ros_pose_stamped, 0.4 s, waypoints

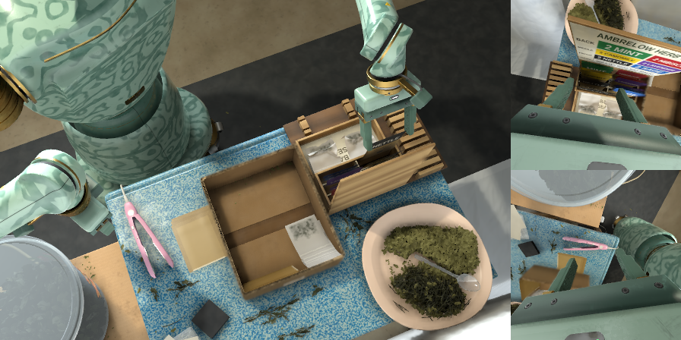R 393 -252 214, -6 0 -100, -100 -8 5, 72. L 677 252 179, 43 -20 -88, -41 -91 1, 79. Base. Camera 795 -219 1147, -25 23 -94, 72 69 -2
right_pose: {position: {x: 0.3935, y: -0.2517, z: 0.2138}, orientation: {x: 0.733, y: -0.679, z: -0.021, w: 0.018}}
right_gripper: {position: 0.0724}
left_pose: {position: {x: 0.6775, y: 0.2518, z: 0.1791}, orientation: {x: 0.947, y: -0.204, z: 0.240, w: 0.056}}
left_gripper: {position: 0.0785}
base: {forward: 0.0000, left: 0.0000, turn_left: 0.000}

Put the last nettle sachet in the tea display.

right_pose: {position: {x: 0.3935, y: -0.2518, z: 0.2138}, orientation: {x: 0.733, y: -0.679, z: -0.021, w: 0.019}}
left_pose: {position: {x: 0.6784, y: 0.2525, z: 0.1286}, orientation: {x: 0.950, y: -0.204, z: 0.231, w: 0.053}}
left_gripper: {position: 0.0765}
